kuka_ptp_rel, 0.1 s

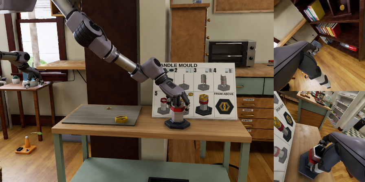R joints -7 43 48 5 -40 107, 262 -778 90, 20 -5 -98, -19 -98 1, 70, tips 15 4 124, 24 89 126, 5 89 126, -11 40 65, -27 38 58. L joints -30 -10 111 -6 -44 -5, 299 223 95, 0 0 -100, -100 0 0, 96, tips 15 12 123, 26 -105 124, 5 -106 125, -16 -106 122, -40 -102 103. Torso joints 658. Base. Camera -806 -1152 443, 85 47 -24, 48 -88 -2

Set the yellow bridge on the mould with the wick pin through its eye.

R: PTP_REL {A1 -1.98, A2 1.27, A3 3.04, A4 1.28, A5 -1.58, A6 0.79}
R: GRIP(69.8)
